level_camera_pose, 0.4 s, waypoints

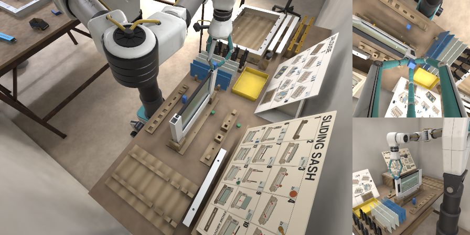R 128 524 565, 0 100 0, 55 0 84, 23, tips 0 -16 199, 16 9 199, -16 9 199. Base. Camera 1590, -6 86 51, 100 7 0
R532631391500600500555500584023t500500500i500500500m500500500 B500500500

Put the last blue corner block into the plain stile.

R532631391500600500555500584032t500494501i504503500m496503500
